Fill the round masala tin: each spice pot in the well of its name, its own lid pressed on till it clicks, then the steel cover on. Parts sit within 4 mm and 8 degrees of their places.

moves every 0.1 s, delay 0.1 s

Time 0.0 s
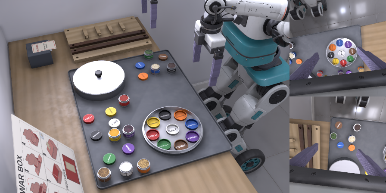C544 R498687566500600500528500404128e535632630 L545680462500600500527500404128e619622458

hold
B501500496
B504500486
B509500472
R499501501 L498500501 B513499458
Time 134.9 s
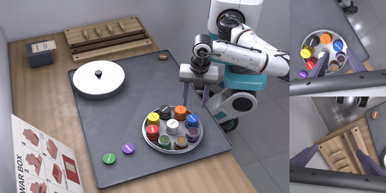C544 R488687634500600500474500403128e553633670 L539716458500600500599500486058e612667451

hold
hold
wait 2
L499501501
L497501502500501500500
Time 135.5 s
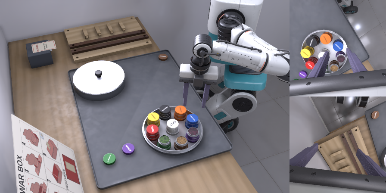C544 R489687634500600500474500403128e553633670 L539717458500600500599500486058e612666451

L493502505501502500500
L489503508501503500500e486506493
L485503511501504500500e481508491
L482504514502505501500e479505492
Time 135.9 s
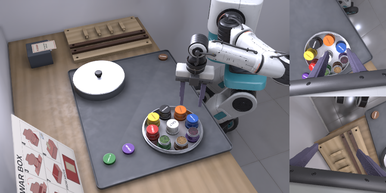C544 R489687634500600500474500403128e553633670 L535718462500600501598501481058e607668448

L479504518502505501500e477506491
L476504522502506501500e470505491
L475504525503508500500e465506491
L474503529503509500500e462506492
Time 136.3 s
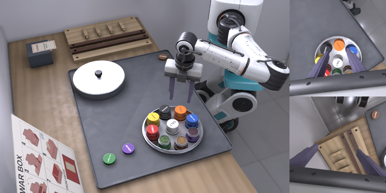C544 R488688634500600500474500403128e553633670 L525719471500600505596502472058e594671444

L473502533502509501500e460504494
L473502536502510501500e457506496
L474501540502510501500e454506499
L475500543501510501500e452503502
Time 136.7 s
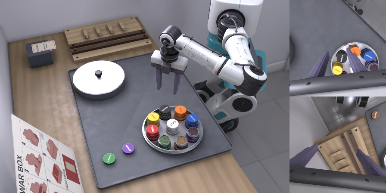C544 R488687634500600500474500403128e553633670 L513720488500600508591504458058e574673443

L478500546501511501500e450501507
L481499548501512501500
L484497549501512502500
L487497550500512502500e452497520
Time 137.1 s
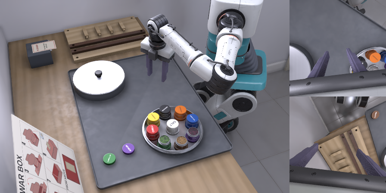C544 R488687634500600500474500403128e553633670 L504719509500600509581505442058e550673448

L491496551499512502500e452494524
L494496551499512502500e454492528
L498496550499512502500e457493531
L502496548498511502500e461489533
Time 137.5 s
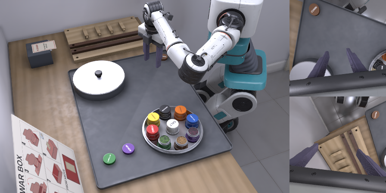C544 R488688634500600500474500403128e553633670 L501718532499600506569505428058e529670460

L505497545498511502500
L508497543498511502500
L510497540497510503500
L511498536497509503500e477488536
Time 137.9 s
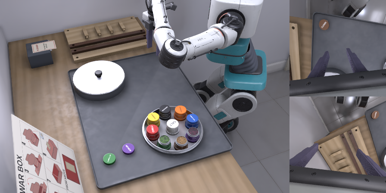C544 R488687634500600500474500403128e553633670 L505716551495600501556504417058e514666477

L512499533498508503500e482488534
L512499529498508503500e486488531
L512500525498507502500
L512500522498506502500
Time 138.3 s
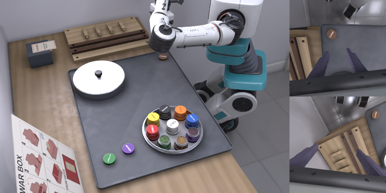C544 R489688634500600500474500403128e553633670 L510716564491600498546502411058e508660492

L511501518498506502500
L510501514498505502500
L508501511498503501500
L506500508499502501500e498495512
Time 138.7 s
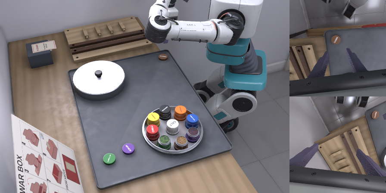C544 R489687634500600500474500403128e553633670 L515716571488599495539500408058e505658502

L504500505500502501500e500494506
L502500503
hold
hold
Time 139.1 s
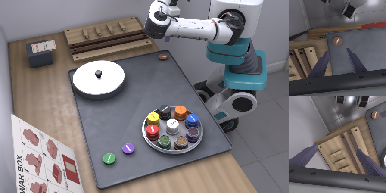C544 R488687634500600500474500403128e553633670 L516716573487599495537500407058e505657504

hold
L500518500501500496500
L501535500503500493500
L501541499504500491500
L501537499503500492500
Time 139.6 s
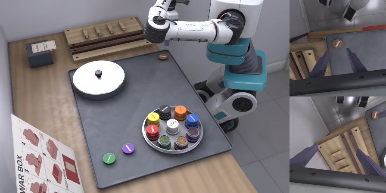C544 R488688634500600500474500403128e553633670 L516729572496600498537500407058e504666500

L501523500502500496500
L501507501501500499500
L501500500
hold
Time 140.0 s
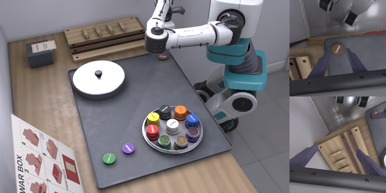C544 R489687634500600500474500403128e553633670 L517735572500600500537500407058e504670498

L500501500
L499510500
L500520500
L500523499
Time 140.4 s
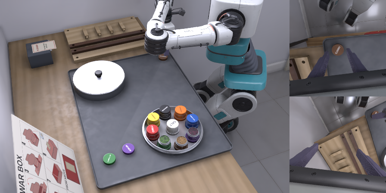C544 R489687634500600500474500403128e553633670 L517739572500600500537500407058e504672498

L500521500
L500515500
L500509500500500500460
L500504500500500500460
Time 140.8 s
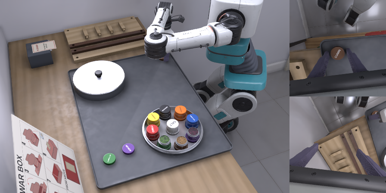C544 R488687634500600500474500403128e553633670 L517746572500600500537500407058e504676498

L500502500500500500460
hold
L500500500500500500460
L500500500500500500490
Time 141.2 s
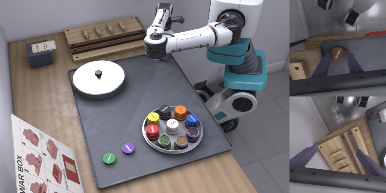C544 R488687634500600500474500403128e553633670 L517747572500600500537500407046e504676498

L500500500500500500490
L500500500500500500490
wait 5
L500492500
L500484499
L500476494e502485493
L500470487e505481487
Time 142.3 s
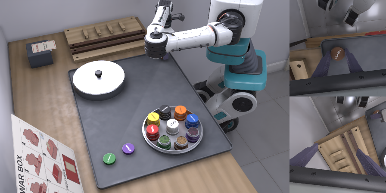C544 R488687634500600500475500403128e553632670 L517740571500600500537500407046e504673497

L502472474
L503478462
L504487454
L505497450
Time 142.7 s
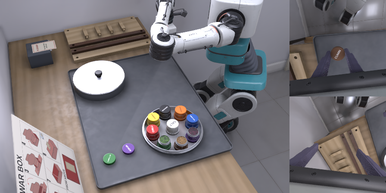C544 R489687634500600500474500403128e553633670 L518730556500600500537500407046e512669481

L504500449
L504500448
L504501448
L504501449
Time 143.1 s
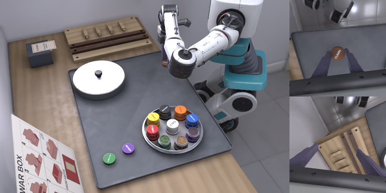C544 R488687634500600500474500403128e553633670 L519730533500600501537500407046e531672459

L504500449
L504500449
L504500449
L504500449
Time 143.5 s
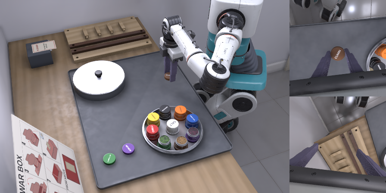C544 R489687634500600500474500403128e553633670 L521730510500600501537500407046e558674445

Re501500500 L504500449e555508491
L504500449e550510496
L504500449
L504500449
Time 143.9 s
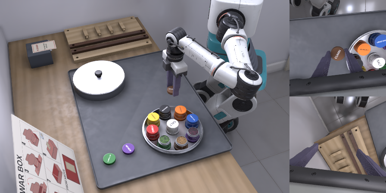C544 R489687634500600500474500403128e553633670 L523730487500600501537501407046e582677443

L504500449
L503500449e529496504
L503500449e525494504
L504499449e519496504
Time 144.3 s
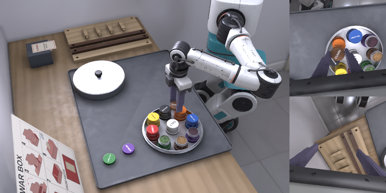C544 R489688634500600500474500403128e553633670 L525730461500600501537500407046e595676444

L504499449e513499503
L504500449e508499503
L504503451e503499501
L503505456e503500501
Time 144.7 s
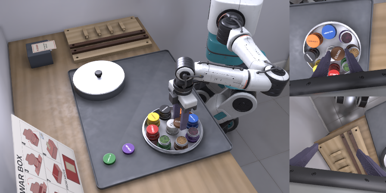C544 R489687634500600500474500403128e553633670 L526731442500600501537501407046e600676445

L502506468
L500505481
L500503491
hold
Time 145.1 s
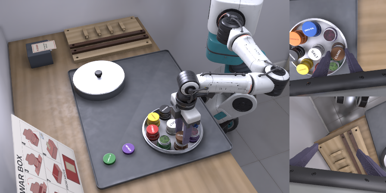C544 R488688634500600500474500403128e553633670 L527733431500600500537500407046e600676445

hold
hold
L499506501
L499512501
L500512501
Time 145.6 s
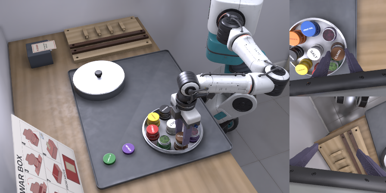C544 R489687634500600500474500403128e553633670 L527734432500600500537500407046e600676445

L500509500
L500505500
hold
hold
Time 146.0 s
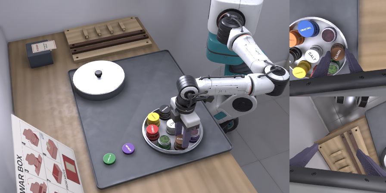C544 R489687634500600500474500403128e553633670 L527737432500600500537500407046e600676446

L500502500500500500512
hold
hold
hold
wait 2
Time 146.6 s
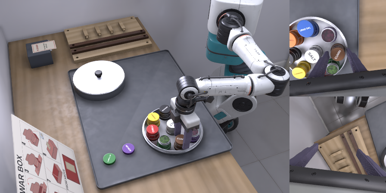C544 R488688634500600500474500403128e553633670 L527738432500600500537500407058e600676446

L500495500
L500488499
L500487499
hold
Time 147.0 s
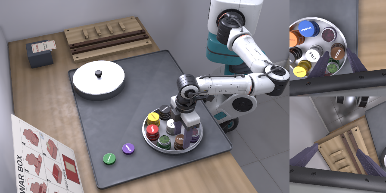C544 R488687634500600500474500403128e553633670 L527734431500600499537500407058e600675446

hold
L499500500501500500466
hold
L500500500500500500500
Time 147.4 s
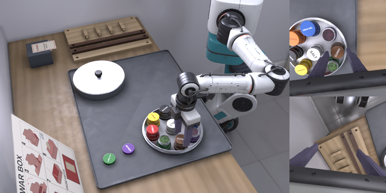C544 R488687634500600500474500403128e553633670 L526734432500600500537500407053e600675445

hold
hold
hold
L500501500
L500504500
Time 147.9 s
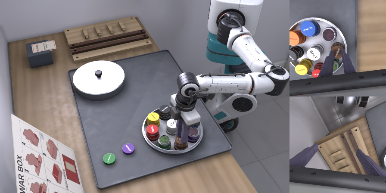C544 R488687634500600500474500403128e553633670 L527734431500600500537500407024e600675445

L500507500
L500508500e499503500
L500511500e500504500
L500514500e500503500
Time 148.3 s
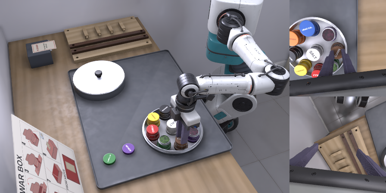C544 R489688634500600500474500403128e553633670 L527735431500600500538500407024e600676446

L500516500e502503501
L500517500
hold
hold
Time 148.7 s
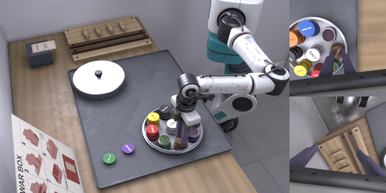C544 R489687635499600500475500403128e553633670 L527735431499600499538500407024e600676446

hold
L500509500501500499534
L499502500
L494494499500501501500
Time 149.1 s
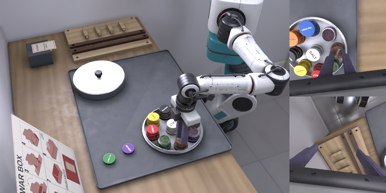C544 R489688634500600500474500403128e553633670 L527735432500600500538500407024e599676445

L487487497499503502500
L476489495499504503500
L464496492499505504500
L456500490498506505500
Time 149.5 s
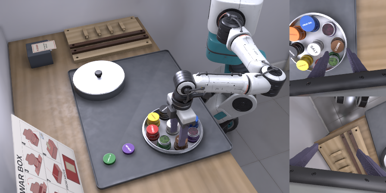C544 R489687634500600500474500403128e553633670 L518731430497600499533500406058e592675444

L453500490498506505500e465502496
L452500490498505505500
L452500490498505505500
L452500489498506505500
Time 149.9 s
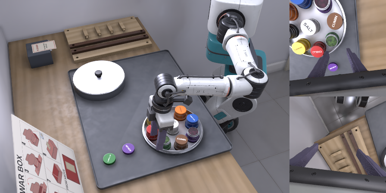C544 R488687634500600500474500403128e553633670 L497731426490599498525500403058e575675443

L452500489498506505500
L451500490498506506500
L452500490499506506500
L454502490499505505500
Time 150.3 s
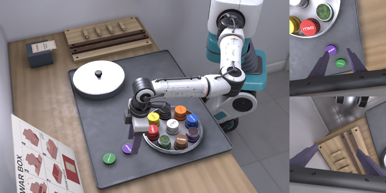C544 R488687634500600500474500403128e553633670 L476731421482598498515501401058e556674446

L458504491498505505500
L469505493498505505500
L480505495499503504500
L490503497
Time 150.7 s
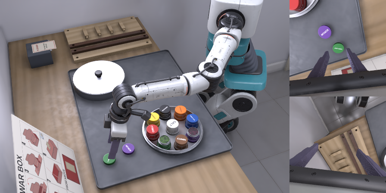C544 R488687634500600500474500403128e553633670 L460733418476597498508500400058e543674451

hold
hold
hold
hold
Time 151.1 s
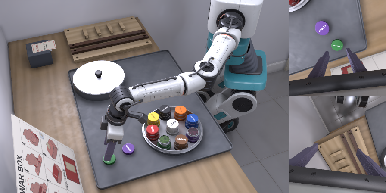C544 R489687634500600500474500403128e553633670 L458734418475597498507500400058e543675451

hold
L500510500
L500521500500501501500
L500524500
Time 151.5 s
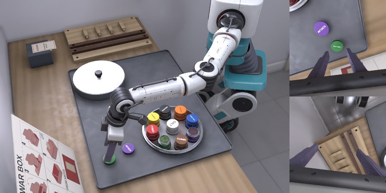C544 R488687634500600500474500403128e553633670 L458740418474597498506500400058e544675451

L500521500500500500500
L500515500
L501509500500500500460
L500505500500500500460
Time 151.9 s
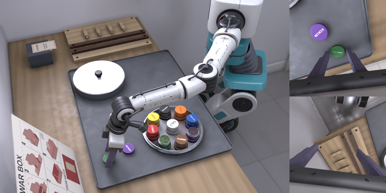C544 R488687634500600500474500403128e553633670 L458745418474597498507500400058e544677451

L500502500500500500460
hold
L500500500500500500460
L500500500500500500490
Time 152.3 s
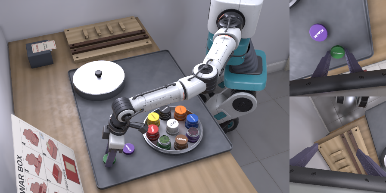C544 R488687634500600500474500403128e553633670 L458746418474597498507500400046e544677451

L500500500500500500490
L500500500500500500490
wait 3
L501492500
L503484501
L512476503500502500500
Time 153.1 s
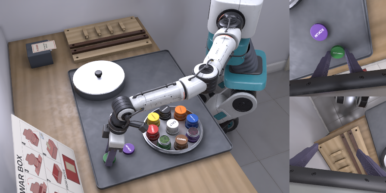C544 R488687634500600500474500403128e553633670 L459742418474597498507500400046e545676450

L522471507500504500500
L534472510500504500500
L543478513501505499500
Re499500500 L548488515501505499500e550502490
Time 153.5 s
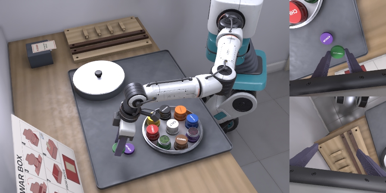C544 R489687634500600500474500403128e553633670 L473730422474596499500499400046e562674444

L549496516501505500500
L549501516502506500500
L549501515501506499500
L546503514501505499500
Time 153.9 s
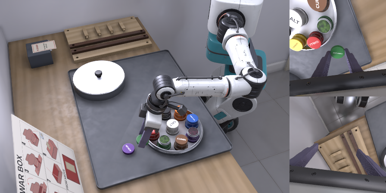C544 R489687634500600500474500403128e553633670 L495729428473596501492499400046e585675443

L542505513501505499500e540505507
L532507510501504499500
L520506507501503499500
L509504503
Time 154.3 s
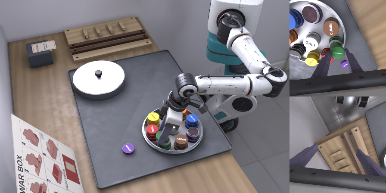C544 R489687634500600500474500403128e553633670 L509732433474596503487500401046e599677445

hold
hold
hold
L500506500
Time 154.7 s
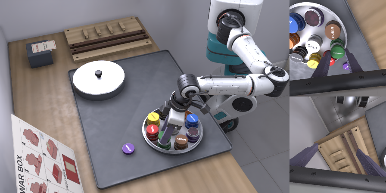C544 R488687634500600500474500403128e553633670 L510732433474597504486500401046e600677446

L500511500
L500511500
L500509500
hold
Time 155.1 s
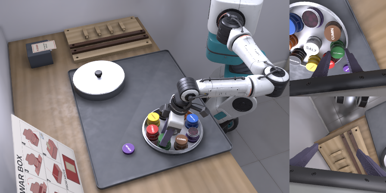C544 R489687634500600500474500403128e553633670 L509736433474597504486500401046e600677446

L500502500
hold
hold
L500502500500500500512
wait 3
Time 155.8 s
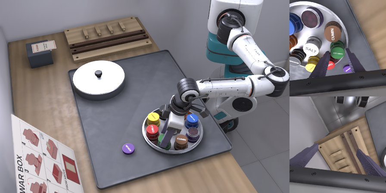C544 R488688634500600500474500403128e553633670 L510737433474597503486500401058e600677446

L499496499499501496500
L497489500499501489500
L496489501499500488500
L498495501
